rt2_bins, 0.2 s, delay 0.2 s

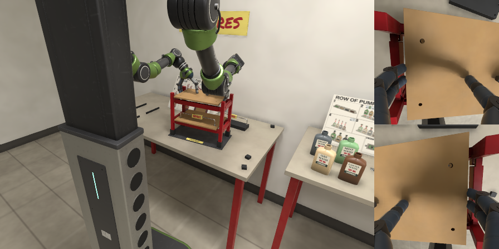R 689 -98 1043, 4 13 -99, -1 -99 -13, 100, tips 0 -59 146, 12 58 147, -12 58 147. L 690 91 1044, 4 -14 -99, -1 -99 14, 100, tips 0 59 145, 12 -59 147, -12 -59 147. Base. Camera -543 -519 1477, 80 40 -44, 45 -89 1

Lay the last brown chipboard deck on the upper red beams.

0 128 128 124 128 128 128 83 128 128 128 128 128 128 128 128 128 128 128 124 128 128 128 82 128 128 128 128 128 128 128 128 128 128 128 128
